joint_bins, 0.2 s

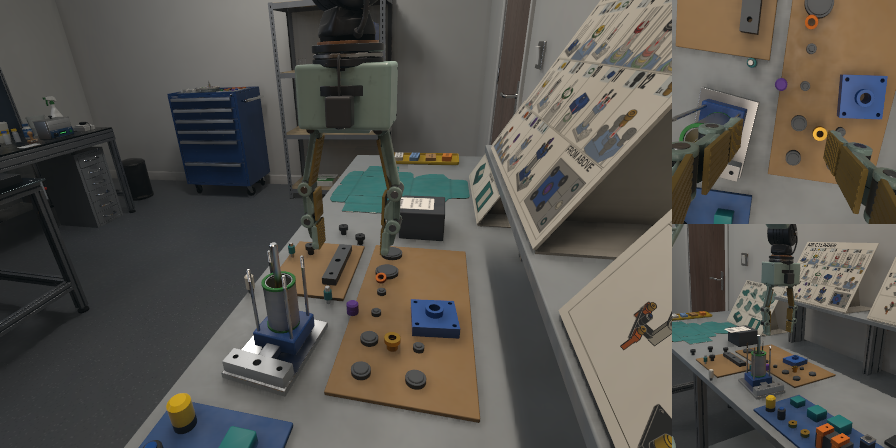R joints -12 34 103 -1 45 122, 763 146 992, -2 -1 -100, 94 -33 -2, 91. Torso joints 99. Camera 707 -368 1248, 6 91 -42, 99 -9 -5

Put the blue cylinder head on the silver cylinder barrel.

131 142 112 130 129 118 132 128
